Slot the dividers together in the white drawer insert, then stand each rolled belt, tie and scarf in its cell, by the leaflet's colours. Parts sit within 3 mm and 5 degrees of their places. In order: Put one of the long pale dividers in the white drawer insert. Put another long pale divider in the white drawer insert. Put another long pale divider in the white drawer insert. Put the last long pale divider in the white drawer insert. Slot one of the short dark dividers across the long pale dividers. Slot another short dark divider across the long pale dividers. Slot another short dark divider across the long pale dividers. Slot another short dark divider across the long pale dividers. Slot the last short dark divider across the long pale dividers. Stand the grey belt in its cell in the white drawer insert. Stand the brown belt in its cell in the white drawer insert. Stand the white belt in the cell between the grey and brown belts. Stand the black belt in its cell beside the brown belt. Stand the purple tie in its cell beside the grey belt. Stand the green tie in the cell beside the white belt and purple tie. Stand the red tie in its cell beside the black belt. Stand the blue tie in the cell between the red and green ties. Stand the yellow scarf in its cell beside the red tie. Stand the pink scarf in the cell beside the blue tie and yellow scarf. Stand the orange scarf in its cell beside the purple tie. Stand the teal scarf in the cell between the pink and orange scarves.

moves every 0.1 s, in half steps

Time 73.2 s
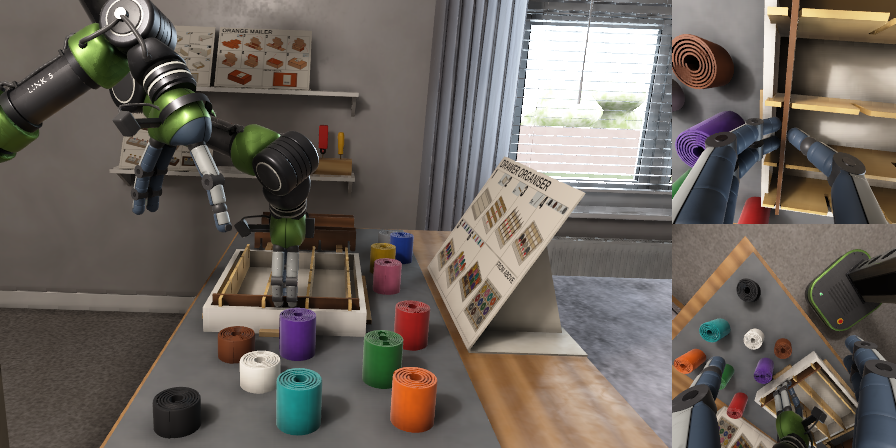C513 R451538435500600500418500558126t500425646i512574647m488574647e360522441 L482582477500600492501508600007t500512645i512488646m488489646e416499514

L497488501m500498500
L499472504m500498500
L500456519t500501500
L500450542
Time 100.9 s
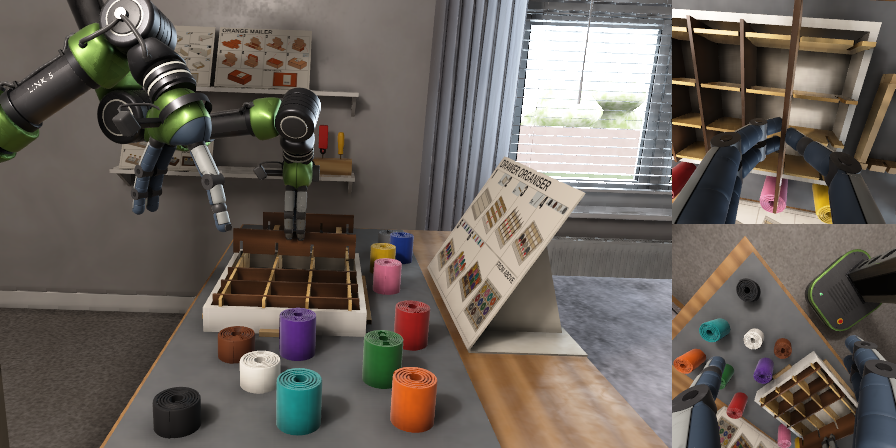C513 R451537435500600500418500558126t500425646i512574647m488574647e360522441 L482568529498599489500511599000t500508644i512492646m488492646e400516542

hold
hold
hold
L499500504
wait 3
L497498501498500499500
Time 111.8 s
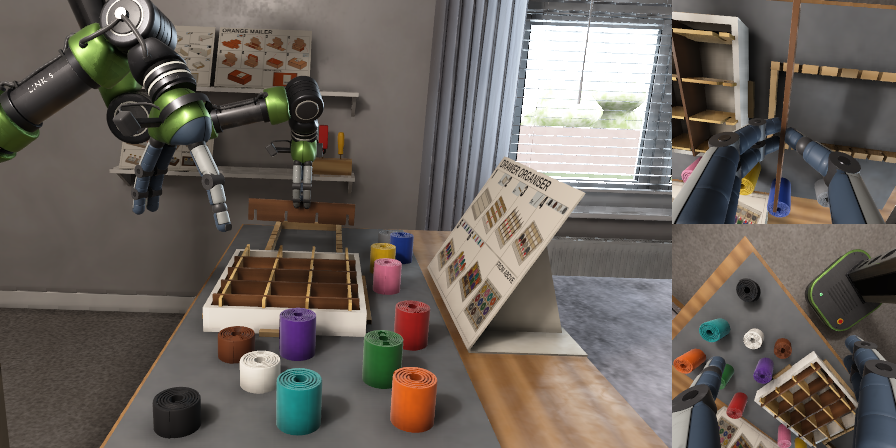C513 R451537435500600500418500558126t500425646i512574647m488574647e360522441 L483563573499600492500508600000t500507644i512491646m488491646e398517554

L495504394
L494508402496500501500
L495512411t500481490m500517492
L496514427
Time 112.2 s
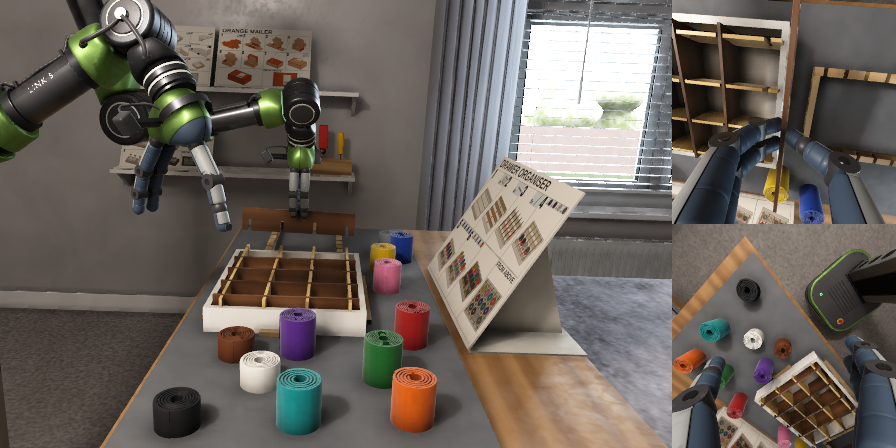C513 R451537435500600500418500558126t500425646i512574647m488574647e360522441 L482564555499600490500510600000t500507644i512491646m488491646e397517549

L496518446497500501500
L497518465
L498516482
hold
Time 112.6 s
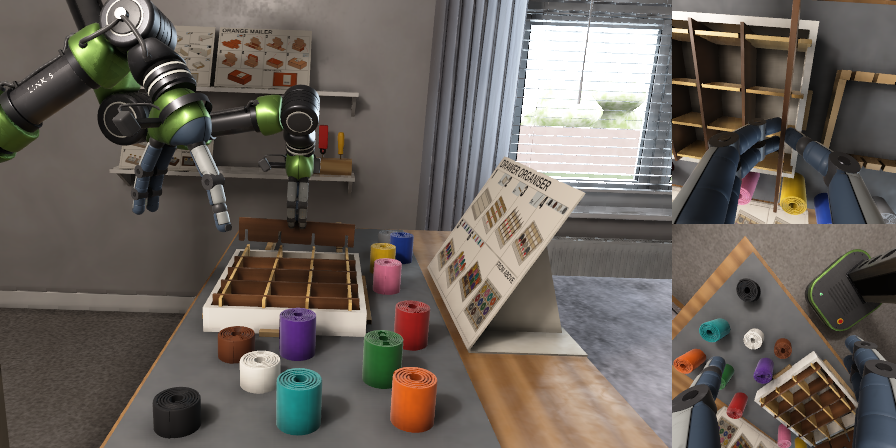C513 R451538435500600500418500558126t500425646i512574647m488574647e360522441 L482567547498599490499510599000t500507644i512491646m488491646e397517547

L498504499
hold
hold
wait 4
L499500502
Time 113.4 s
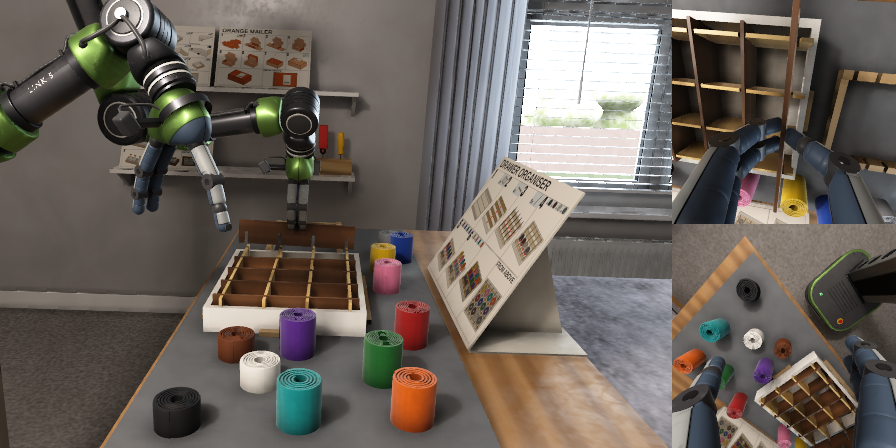C513 R451538435500600500418500558126t500425646i512574647m488574647e360522441 L482568547498599489499511599000t500507644i512491646m488491646e397517547

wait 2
L497498501
hold
Lt500482491m500518491
L497502501
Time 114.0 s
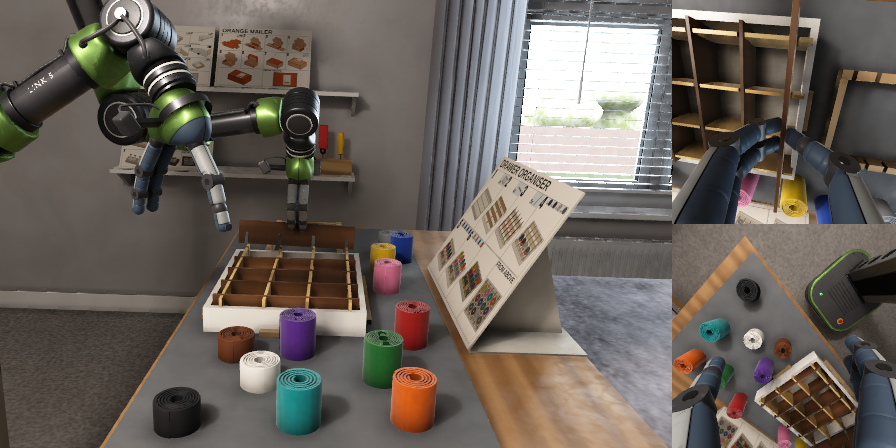C513 R451538435500600500418500558126t500425646i512574647m488574647e360522441 L482568547498599489499511599000t500508645i512491646m488491646e397517547

L497508501501500498500
L497514501
L497516501
L497516501
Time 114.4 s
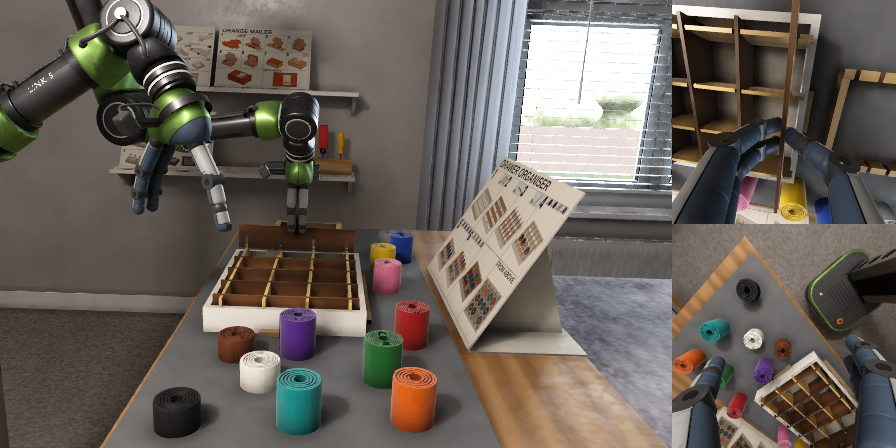C513 R451537435500600500418500558126t500425646i512574647m488574647e360522441 L482571547499599490500510599000t500508645i512491646m488492646e397517547

L498514499501500503500
L500512500
L503510499
L502508501
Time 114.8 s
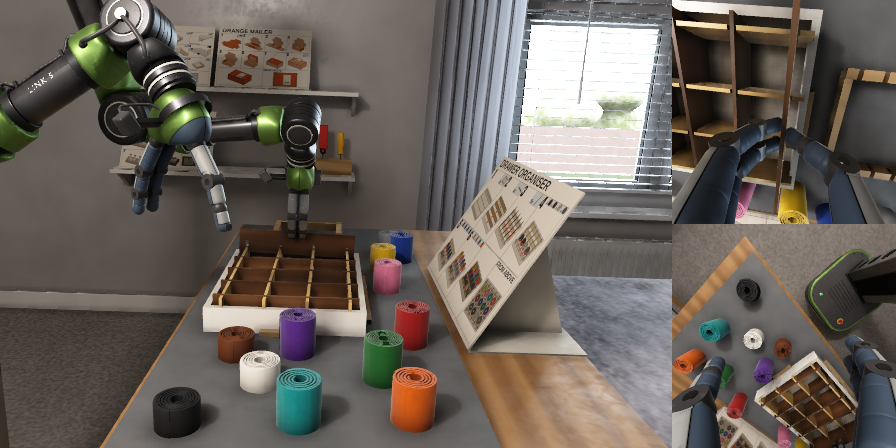C513 R451538435500600500418500558126t500425646i512574647m488574647e360522441 L482573547498599490499510600000t500508645i512491646m488491646e398517547

L502508501499500497500
L500510500499500496500
L496512501499500496500
L496516501499500496500
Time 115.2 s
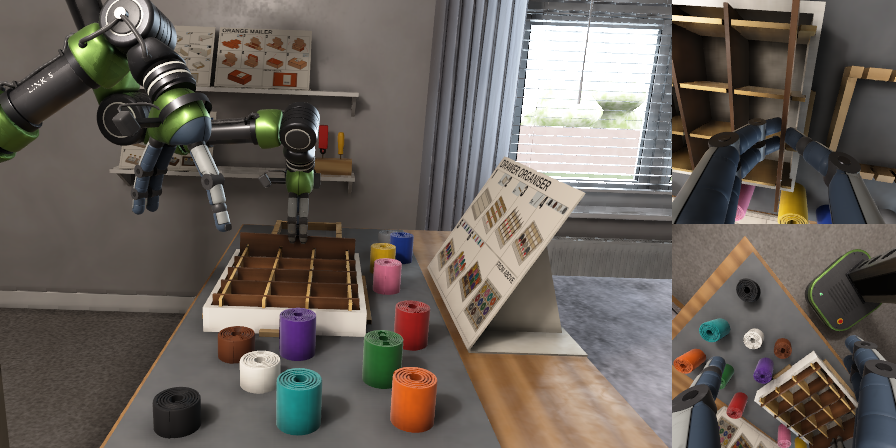C513 R451537435500600500418500558126t500425646i512574647m488574647e360522441 L482575547500599490500510599000t500508645i512491646m488492646e397517547

L496522501499500496500
L496526501
L496526499
L498524499
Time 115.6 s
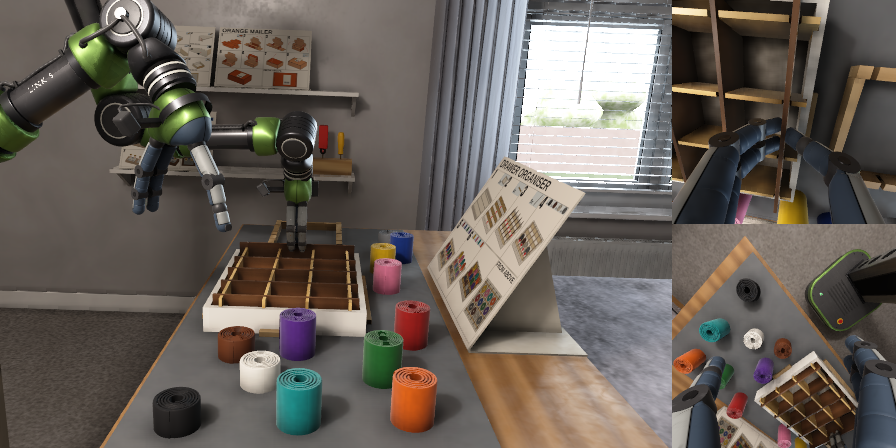C513 R451538435500600500418500558126t500425646i512574647m488574647e360522441 L482580547501599490500510599000t500508645i512491646m488492646e396518547

L498518499
L497512501
hold
hold
hold
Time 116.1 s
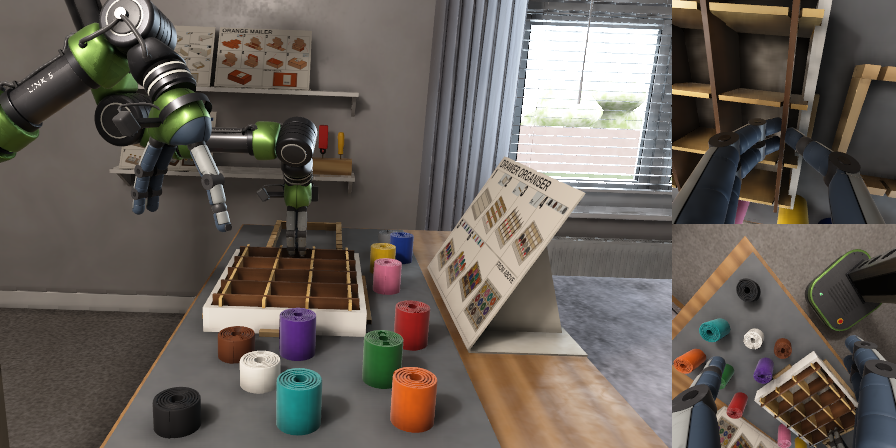C513 R451537435500600500418500558126t500425646i512574647m488574647e360522441 L482582547501599490500510599000t500508645i512491646m488491646e396518547

R496486494t500508500i500492500m500492500 Lt500491496i500508497m500509496
R492472487500502500500t500512500i500488500m500488500 L498498499t500501500i500501500m500501500
R485464465500508500500t500511500i500489500m500489500 L498484499t500501500i500499500m500499500
R476464443500514500500t500510499i500490499m500490499 L497464501t500502500i500497500m500497500
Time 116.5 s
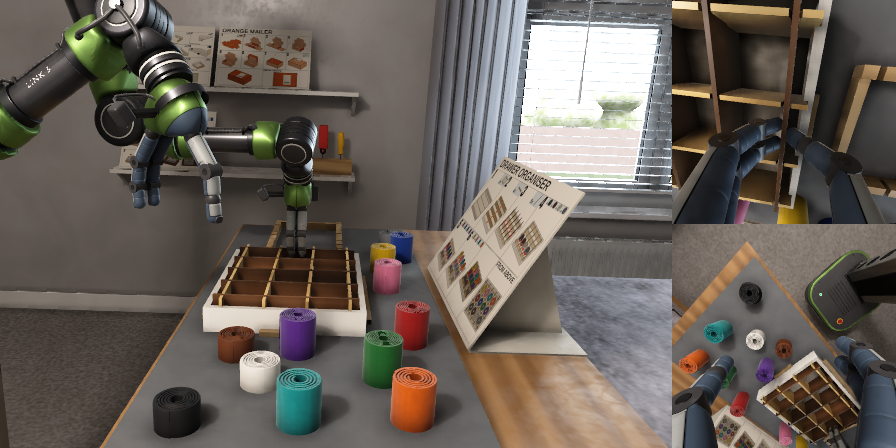C513 R450534432500600500419500559109t500436646i512562647m488562647e361522441 L482582547501599490500510599002t500510645i512490646m488490647e396518547

R466474420500520500500t500511500i500489500m500489500 L501436503501502498500t500503500i500496500m500496500
R459482405500524500500t500511500i500489500m500489500 L504418506t500509500i500492500m500492500
R456492396500526500500t500512500i500488500m500488500 L511404512500506500500t500517500i500484500m500485500
R457496394497526501500t500502500i500498500m500498500 L519402524502510501500t500523500i500478500m500479500
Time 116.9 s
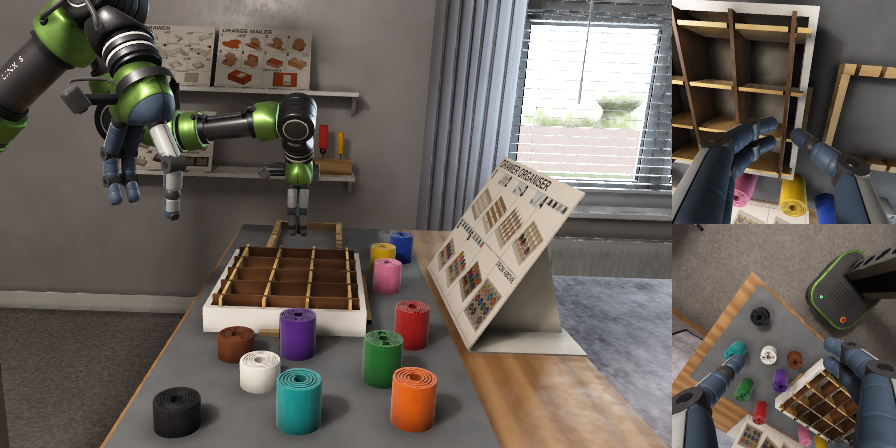C513 R444530416500600501428500569082t500449646i512549647m488549647e360522442 L483568548502599490501510599020t500519645i512482646m488482646e396518547

R461498406497522501500t500510500i500492500m500492500 L532406537503518499500t500526500i500475500m500476500
R468498421497520501500t500501500i500499500m500499500 L544414549503522499500t500519500i500481500m500481500
R476498441498514499500t500510499i500492499m500492499 L558428563503528499500m500488500
R483498458498510499500t500500499i500500499m500500499 L567444574505534498500
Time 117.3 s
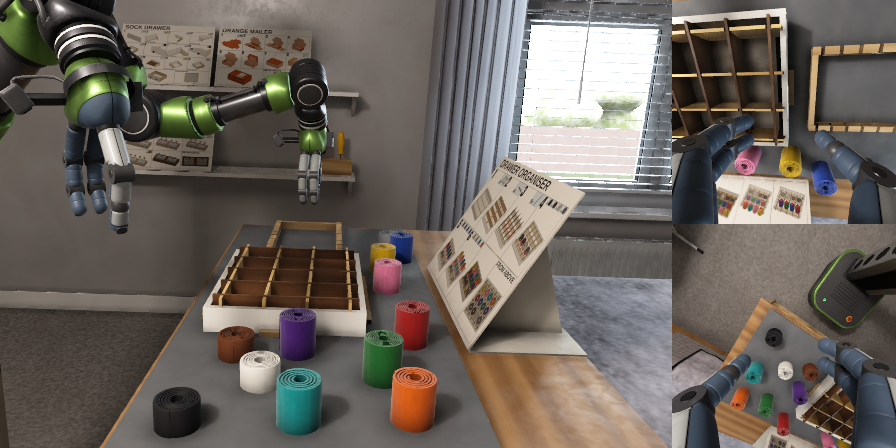C513 R438530401500600501437500578071t500455646i512544647m488544647e361522444 L490553556501600491514509599069t500544645i512457646m488458647e403515549

R488500475498506499500t500499500 L575462583505538498500
R491500484i500502500m500502500 L579476589506542496500
R494500494499502502500 L584486593506542496500
L586494594506544496500
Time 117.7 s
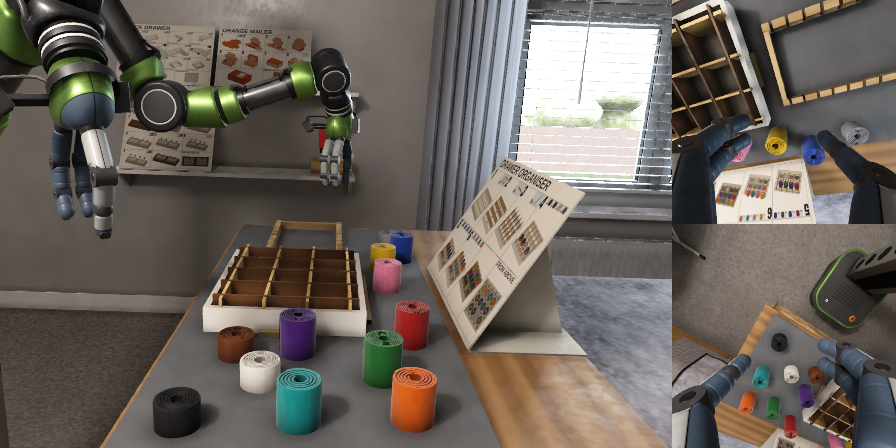C513 R436530397500600500439500580072t500455646i512544646m488544646e361522444 L505548572500600494539506592072t500545645i512456646m488456647e414510554

L586498594506544496500
L586500594505544498500
L586500594505544498500
L585498591505542498500
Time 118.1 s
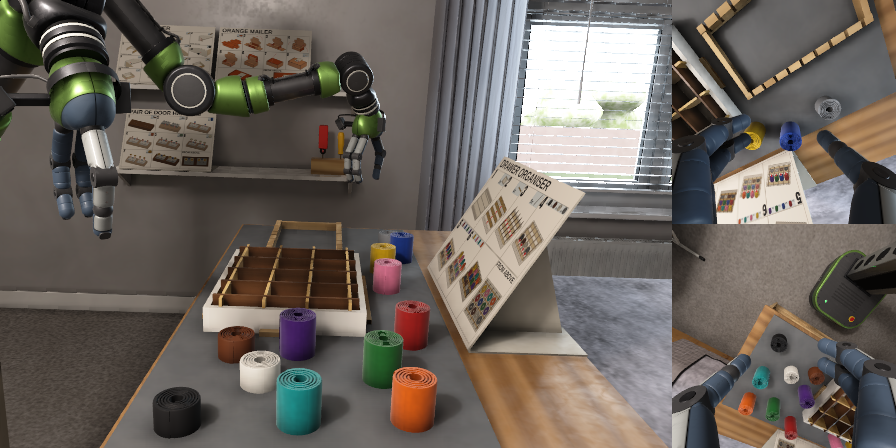C513 R436530397500600500440500580073t500455646i512544646m488544646e362522444 L521548589499600497562503578072t500545645i512456646m488456647e425501562

L576498584506538496500
L568498573504534495500
L550498556503528497500
L537498539501520496500
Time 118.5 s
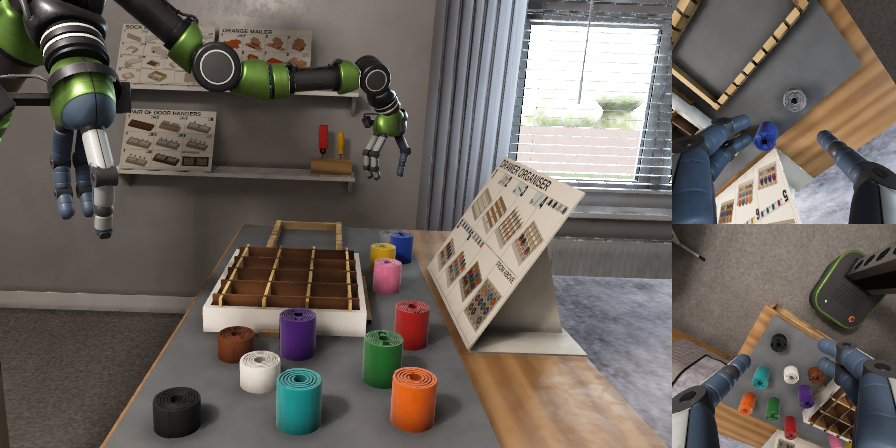C513 R437530398500600500440500580073t500455646i512544646m488544646e362522444 L533548603499600499578501563072t500545645i512456646m488456647e436489570

L522498522501512498500
L511498512501506498500
L504498506
hold
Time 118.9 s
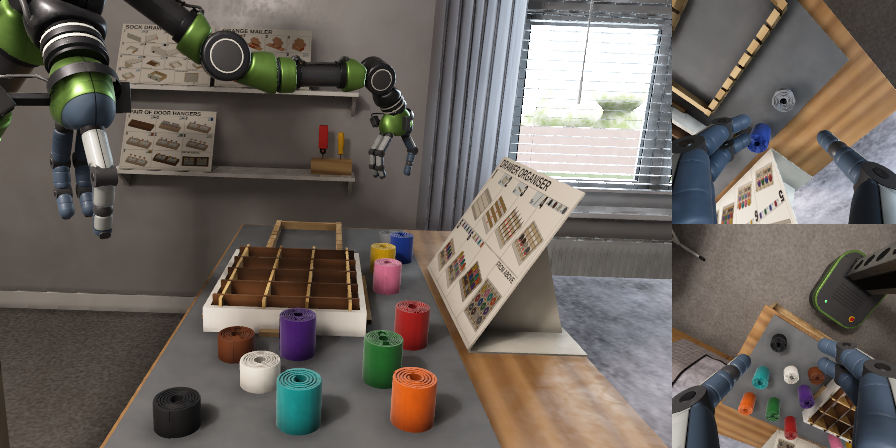C513 R436530397500600500440500580073t500455646i512544646m488544646e362522444 L537548606500600500581500558072t500545645i512456646m488456647e439485572

L498498499
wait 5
L496498499
hold
hold
hold
R498506499e503508499 L496504499e503504499
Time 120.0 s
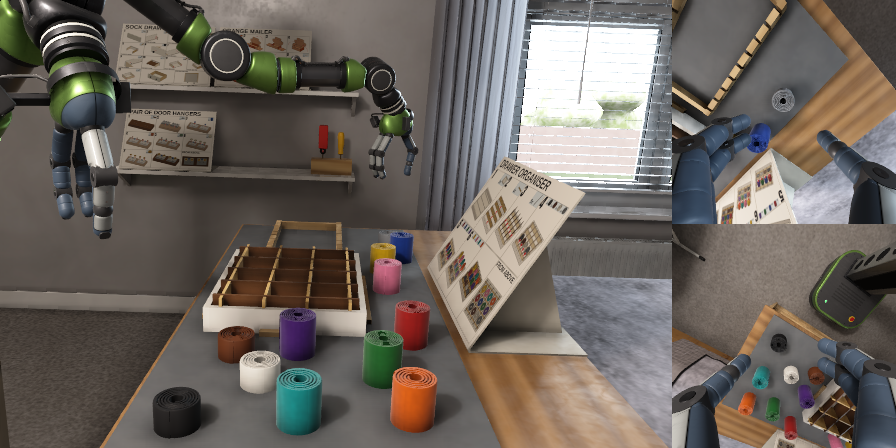C513 R436530397499600500440500580073t500455646i512544646m488544646e362522444 L537548606500600500581500558072t500545645i512456646m488456647e439485572

R498518499e503520499 L496516499e503516499
R498536499e503536499 L496534499e503532499
R498550499e500546500 L498548499e504542499
R498562499e495550502 L498560499e504546499
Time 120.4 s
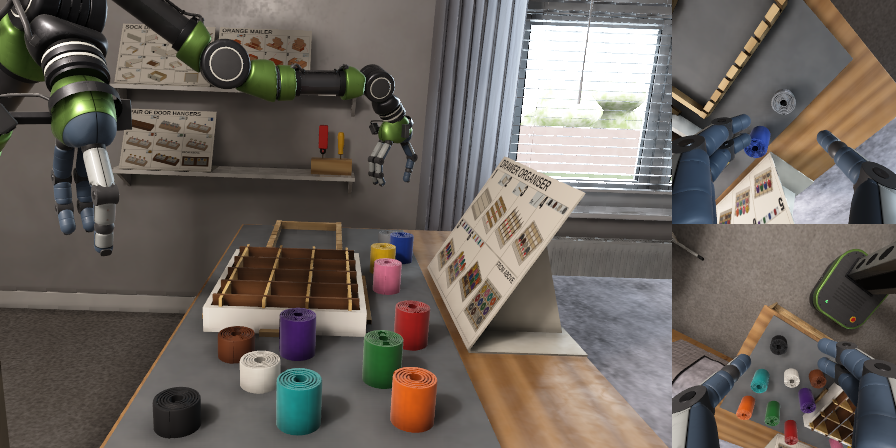C513 R436536397499600500440500580073t500455646i512544646m488544646e361527444 L537553606500600500581500558072t500545645i512456646m488456647e439490572

R498558499e497550503 L498556499e504546499
R498552499e500550500 L498550499e504546499
R498550499e500550500 L496548499e504546501
R496546499e503550499 L496546499e502546501
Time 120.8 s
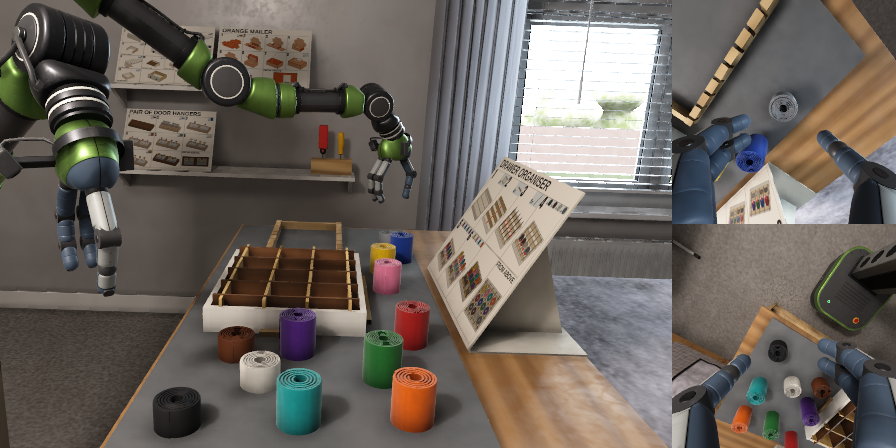C513 R437546398499600500440500580073t500455646i512544646m488544646e361536444 L537564606500600500581500558072t500545645i512456646m488456647e439499572

R498548499e500550500 L496548499e504546501
R499548497e503550499 L498546499e504544501
R499548497e503550499 L498546499e504544499
R498546499e503550499 L498544499e504546501
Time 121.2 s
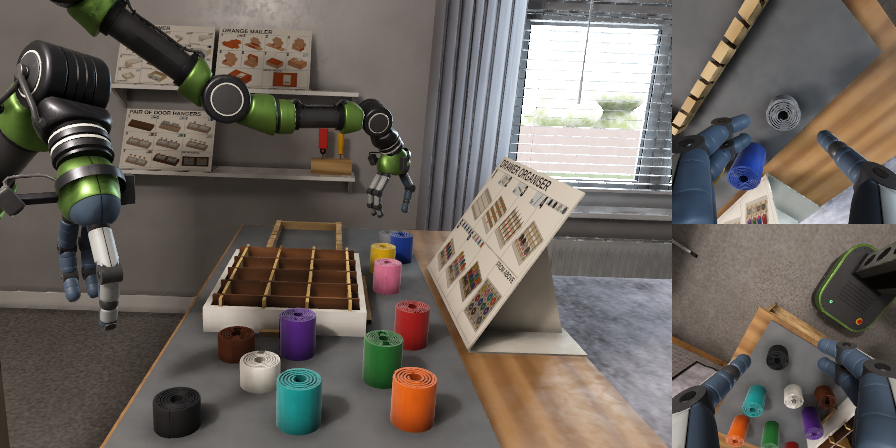C513 R436555397500600500440500580073t500455646i512544646m488544646e361545444 L537573606500600500581500558072t500545645i512456646m488456647e439508572

R498548499e503550499 L498546499e502546501
R498544499e503550497 L496544499e502548501
R498534499e510550495 L498534499e502548501
R498518499e508534494 L498518499e502530501
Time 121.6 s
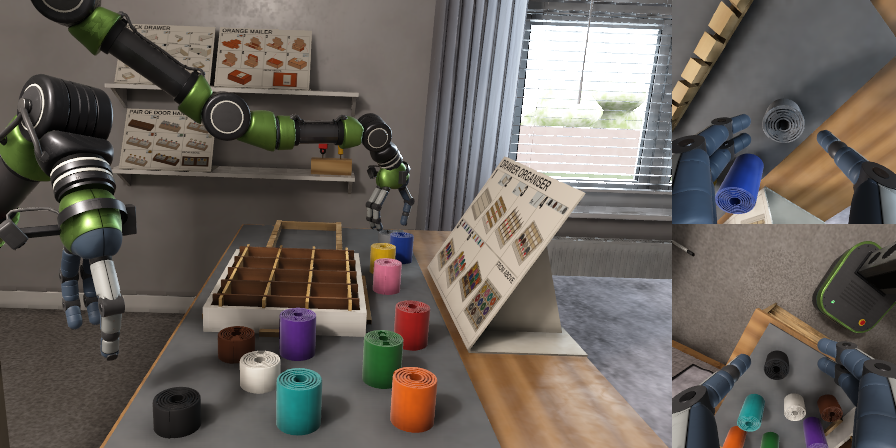C513 R436563397500600500440500580073t500455646i512544646m488544646e361554444 L537581606500600500581500558072t500545645i512456646m488456647e439517572

hold
hold
hold
hold
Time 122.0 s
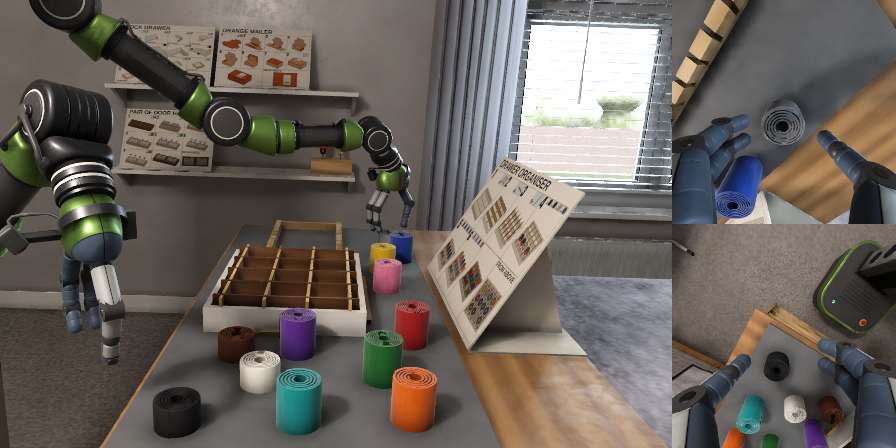C513 R436564397500600500440500580073t500455646i512544646m488544646e362556444 L537581606500600500581500558072t500545645i512456646m488456647e439519572

hold
L498510499t500497500i500503500m500502500
L498522499t500495500i500505500m500505500
L498530499t500495500i500505500
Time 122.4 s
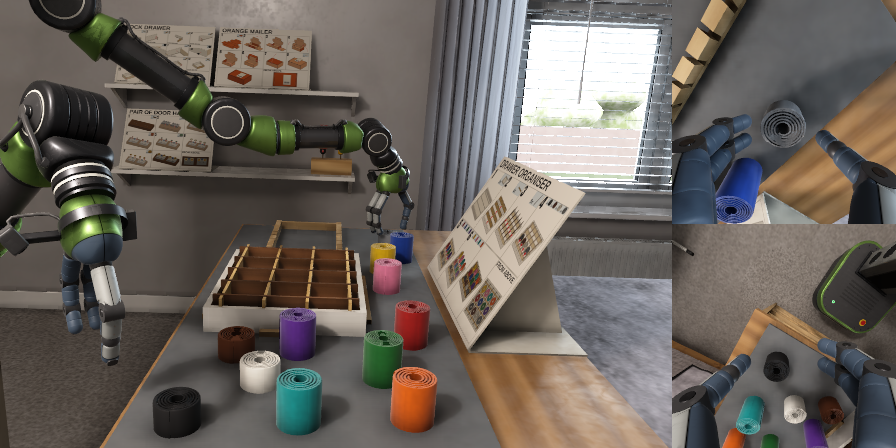C513 R436564397499600500440500580073t500455646i512544646m488544646e362556444 L537583606500600500581500558068t500543645i512458646m488458647e439518572

L498526499t500495500i500505500m500505500
L498516499t500495500i500505500m500505500
Lt500495500i500505500m500505500
Lt500495500i500505500m500505500
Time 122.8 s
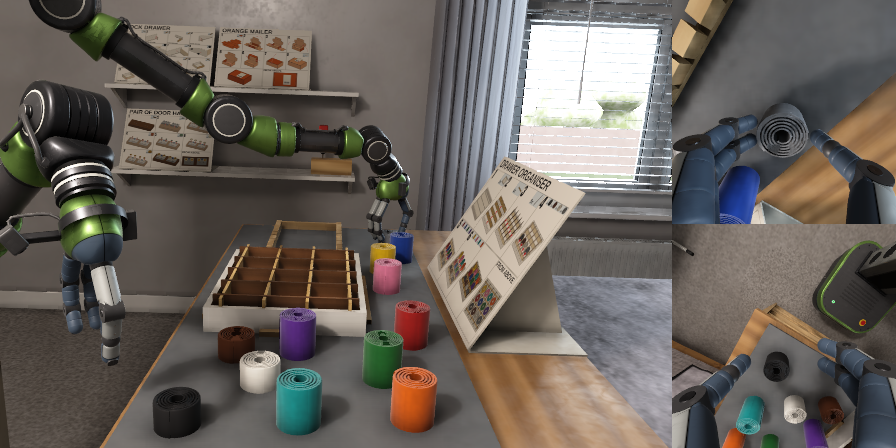C513 R436564397499600500440500580073t500455646i512544646m488544646e362556444 L537587606500600500581500558056t500537645i512464646m488464647e440517572

Lt500495500i500505500m500505500
Lt500495500i500505500m500505500
L496496499t500499500i500501500m500501500
L496482499t500491498i500506499m500507499
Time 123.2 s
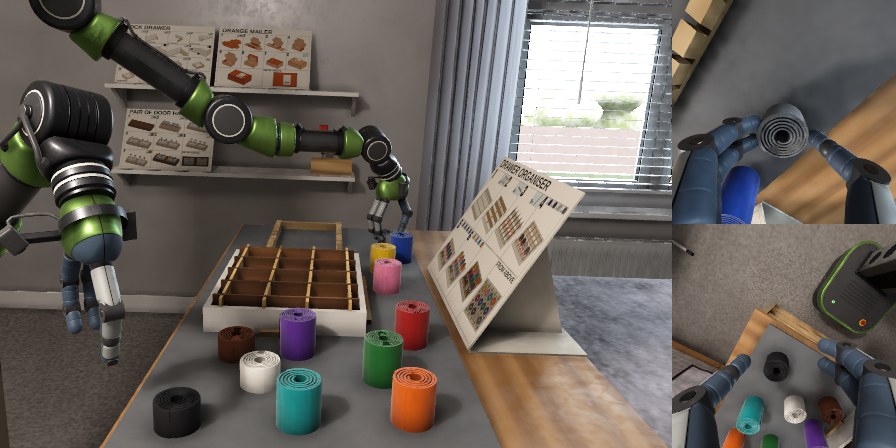C513 R436564397499600500440500580073t500455646i512544646m488544646e362556444 L537587606500600500581500558051t500534646i512467647m488466647e440517572

L494464494t500482495i500513497m500514497
L487440483t500476493i500518496m500519496
L477426464500502500500t500478493m500519495
L463428442t500478494i500519496m500520495
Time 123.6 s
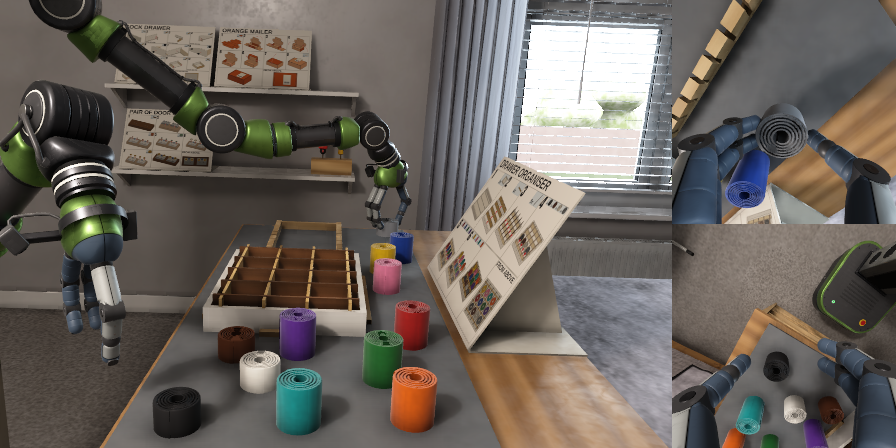C513 R436564397499600500440500580073t500455646i512544646m488544646e362556444 L534577602501600500581500558047t500531645i512467646m488467647e437522570

L453438424
L443456408
L438470400499502502500
R498500499 L433482394
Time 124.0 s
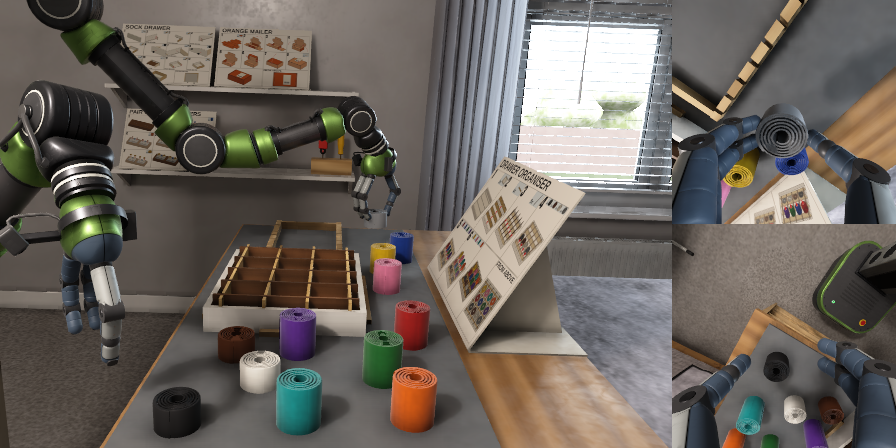C513 R436564397499600500440500580073t500455646i512544646m488544646e362556444 L525569586501600500582499557047t500531645i512467646m488467647e428533563

L432490391499502502500
L431496389500502500500
L431498389
L429500388499502502500
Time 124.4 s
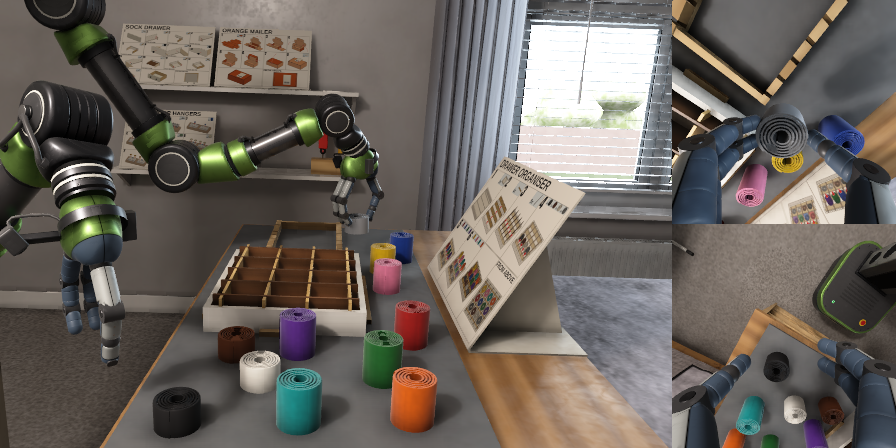C513 R436564397499600500440500580073t500455646i512544646m488544646e362556444 L513569566501600500583499556047t500531645i512467646m488467647e417541554

L431500389499502502500
L431500389499504502500
L431500389
L431500389
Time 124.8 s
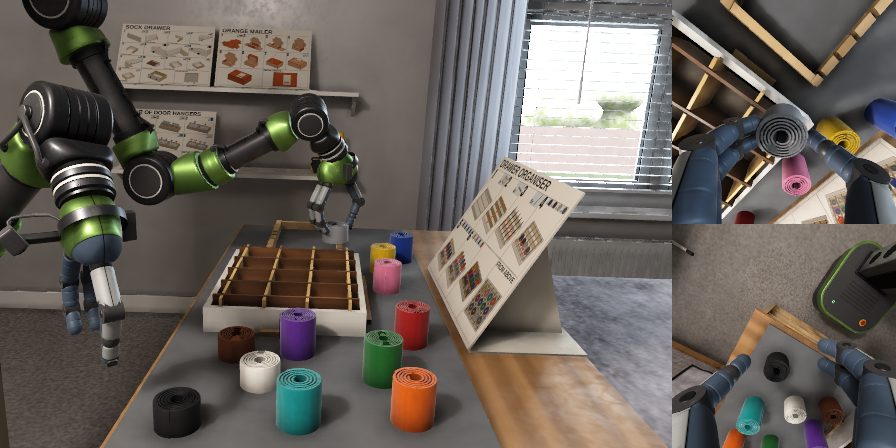C513 R436564397499600500440500580073t500455646i512544646m488544646e362556443 L501569546501600500584499555047t500531645i512467646m488467647e408547547

L431500389499502502500
L431500389
L431500389499502502500
L432498391
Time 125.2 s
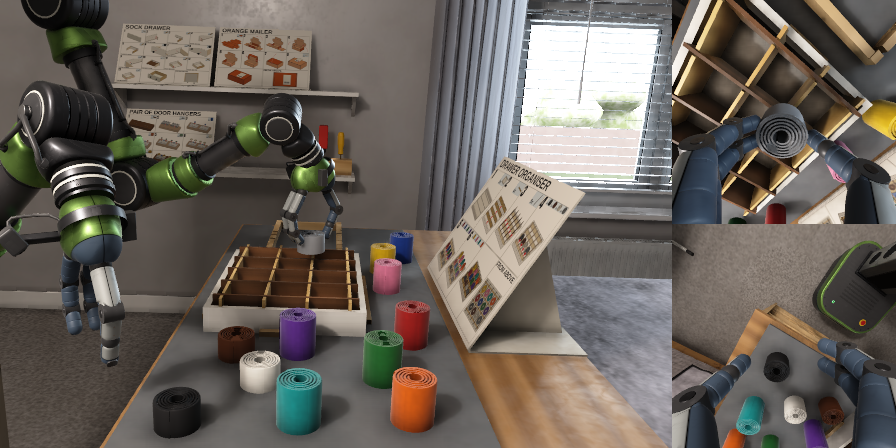C513 R436564397499600500440500580073t500455646i512544646m488544646e362556443 L489569526501600500584499554047t500531645i512467646m488467647e400550541

L432498391500502500500
L432498393
L433500394499504502500
L436502399
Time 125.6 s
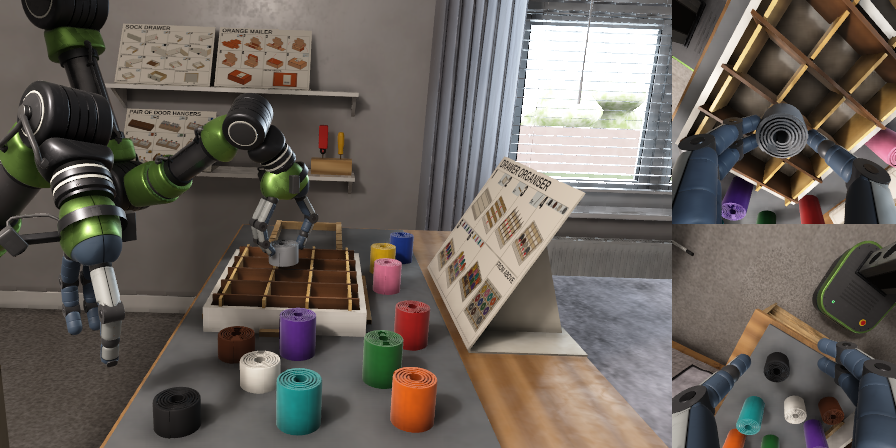C513 R436564397499600500440500580073t500455646i512544646m488544646e362556443 L477569507501600501585499553047t500531645i512467646m488467647e395551536

L439502402
L444504412
L449506421498502499500
L460508439
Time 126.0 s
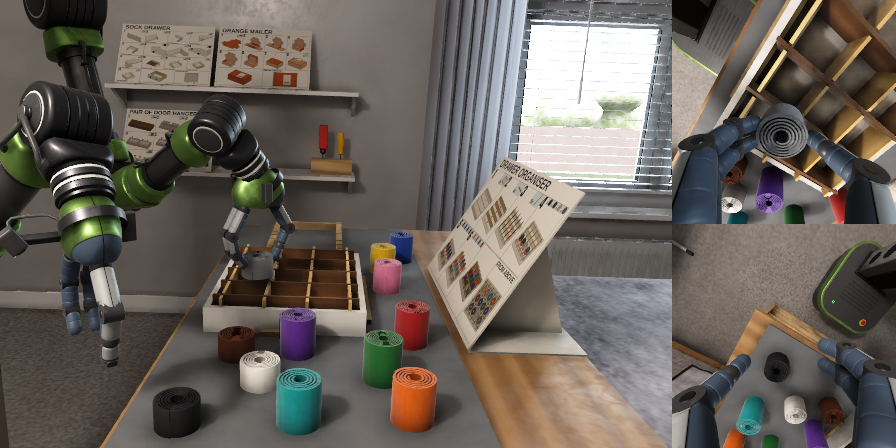C513 R436564397499600500440500580073t500455646i512544646m488544646e362556443 L467570491501600500585499552047t500531645i512467646m488467647e392551531

L471508456
L483508475
L489506488
L495504496499500502500
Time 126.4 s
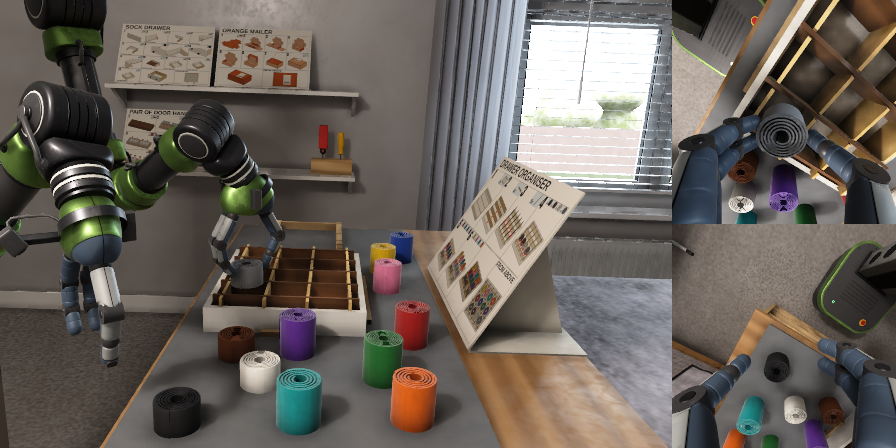C513 R436564397499600500440500580073t500455646i512544646m488544646e362556443 L465572486501600500586499552047t500531645i512467646m488467647e391551530

hold
hold
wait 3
L499500504
L498500506
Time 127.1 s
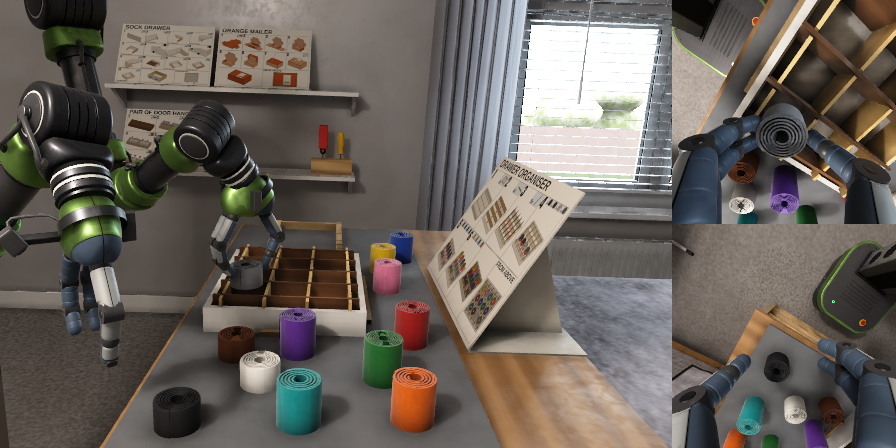C513 R436564397499600500440500580073t500455646i512544646m488544646e362556443 L465572486500600500586500552047t500531645i512467646m488467647e391550530

hold
L499498504
hold
hold
L497510501
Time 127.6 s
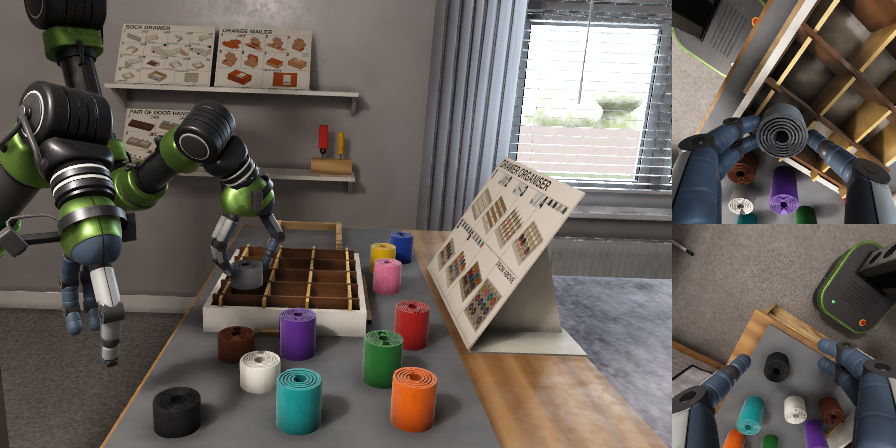C513 R436564397499600500440500580073t500455646i512544646m488544646e362556443 L465572486500600500586500552047t500531645i512467646m488467647e391551530

L497520501
L497526501
L497522501
L497516501
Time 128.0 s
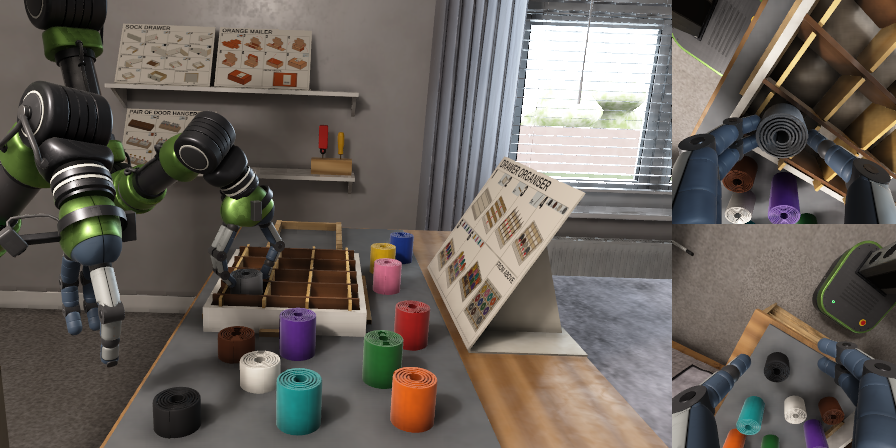C513 R436564397499600500440500580073t500455646i512544646m488544646e362556443 L465576486500600500586500552047t500531645i512467646m488467647e389551531

L497510501
hold
hold
hold
Lt500484497i500515497m500515497
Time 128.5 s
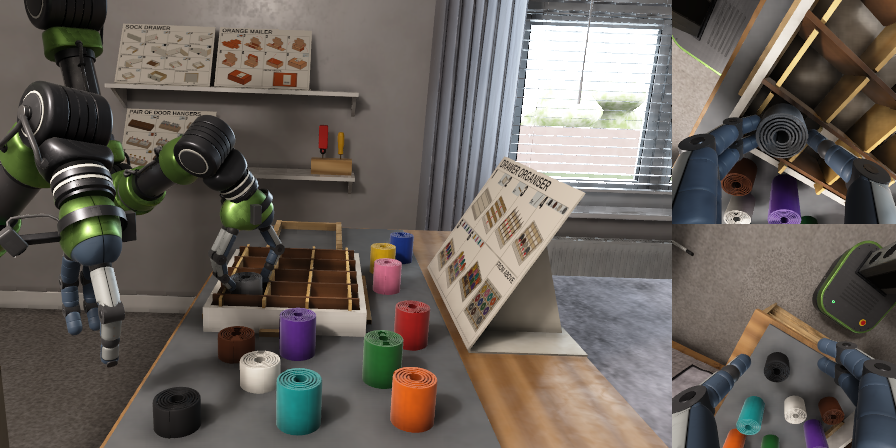C513 R436564397499600500440500580073t500455646i512544646m488544646e362556443 L464578486500600500586500552047t500531645i512467646m488467647e389551531

Lt500495499i500505499m500505499
Lt500501500i500499500m500499500
Lt500502500i500498500m500498500
Lt500502500i500497500m500497500
L499500502t500503500i500496500m500496500
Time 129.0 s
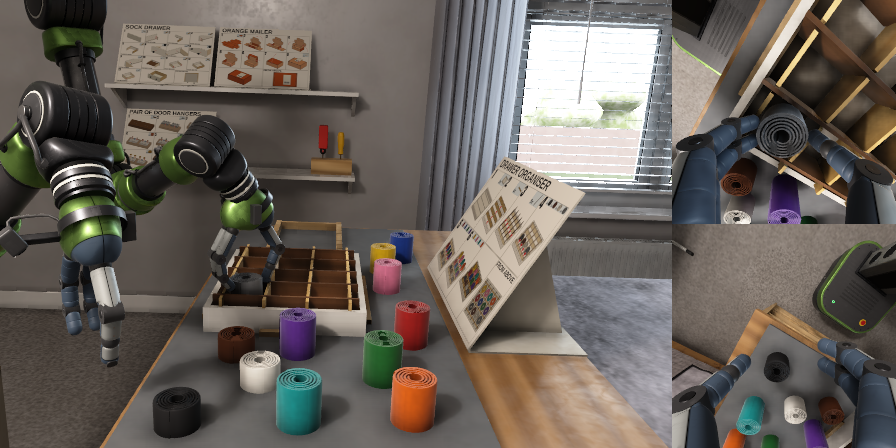C513 R436564397499600500440500580073t500455646i512544646m488544646e362556443 L464578486500600500586500552053t500535645i512465646m488465647e389551531

Lt500511500i500490500m500490500
Lt500510500i500492500m500492500
hold
hold
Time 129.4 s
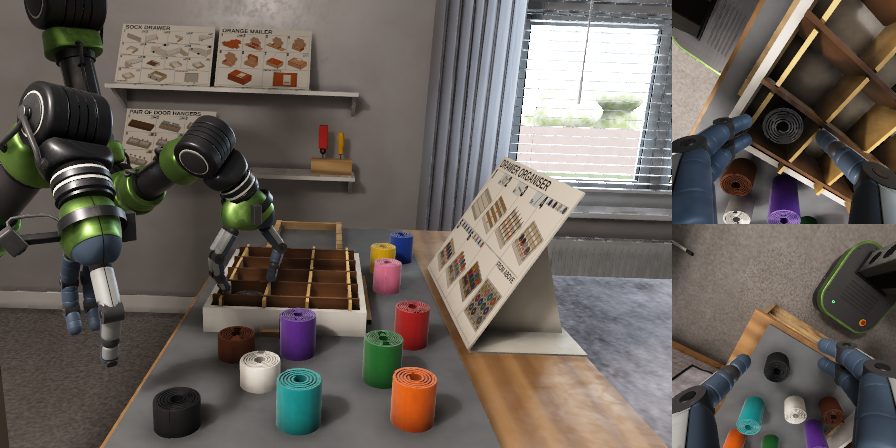C513 R436564397499600500440500580073t500455646i512544646m488544646e362556443 L465578486500600500586500552071t500545645i512457646m488456647e389551531

L497496501i500499500
L499488491
L498480476500496500500
L500480445500492500500
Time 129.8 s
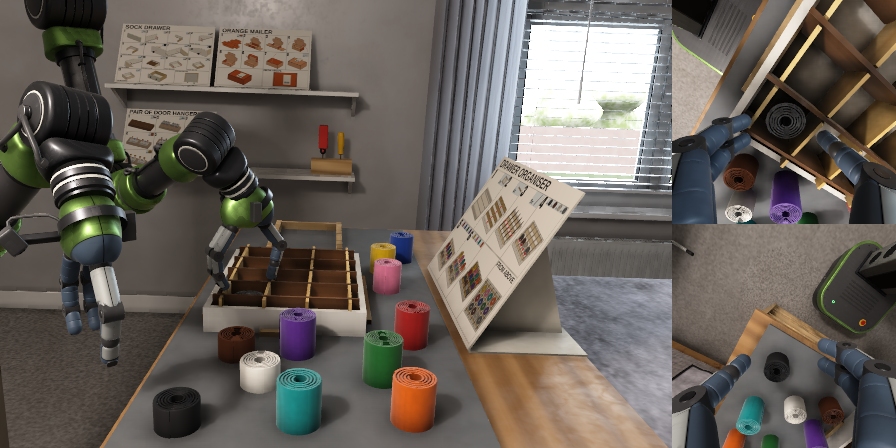C513 R436564397499600500440500580073t500455646i512544646m488544646e362556443 L465576484500600500585500553072t500545645i512456646m488456647e390551530

L501486413500486500500
L502494391500484500500
L502500380500482500500
L502510384498484499500
